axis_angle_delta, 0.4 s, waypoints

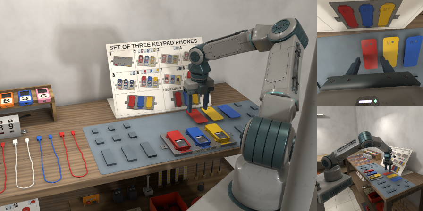R 502 -343 47, -1 -1 -100, -48 -88 1, 59. Base. Camera -242 778 716, 58 -68 -44, -76 -65 2

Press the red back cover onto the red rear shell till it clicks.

position: 0.0 0.0 -0.3; rotation: -0.70 -0.71 -0.03 0.3
base: 0.0 0.0 0.0
